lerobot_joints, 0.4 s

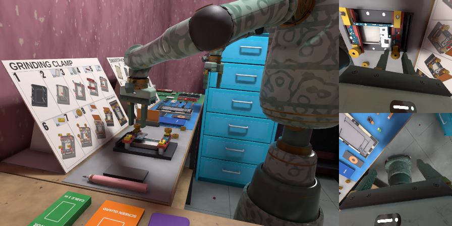R joints 99 14 -115 93 -109 78 -125, 446 -44 149, 0 0 -100, 0 -100 0, 110. L joints 9 72 -22 94 -136 90 97, 362 508 69, 0 0 -100, 93 38 0, 35. Torso joints 388. Base. Camera -208 950 310, 67 -70 -27, -71 -70 7
{"right_j1.pos": 98.7, "right_j2.pos": 14.4, "right_j3.pos": -115.2, "right_j4.pos": 93.1, "right_j5.pos": -109.0, "right_j6.pos": 77.5, "right_j7.pos": -124.7, "right_grip.pos": 100, "left_j1.pos": 9.3, "left_j2.pos": 71.8, "left_j3.pos": -21.9, "left_j4.pos": 94.2, "left_j5.pos": -136.2, "left_j6.pos": 89.5, "left_j7.pos": 96.9, "left_grip.pos": 32, "t1.pos": 387.9, "forward.pos": 0.0, "left.pos": 0.0, "turn_left.pos": 0.0}

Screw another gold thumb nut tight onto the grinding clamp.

{"right_j1.pos": 98.7, "right_j2.pos": 14.4, "right_j3.pos": -115.2, "right_j4.pos": 93.1, "right_j5.pos": -109.0, "right_j6.pos": 77.5, "right_j7.pos": -124.7, "right_grip.pos": 100, "left_j1.pos": 4.5, "left_j2.pos": 66.9, "left_j3.pos": -12.5, "left_j4.pos": 94.5, "left_j5.pos": -143.2, "left_j6.pos": 95.7, "left_j7.pos": 146.9, "left_grip.pos": 32, "t1.pos": 388.1, "forward.pos": 0.0, "left.pos": 0.0, "turn_left.pos": 0.0}
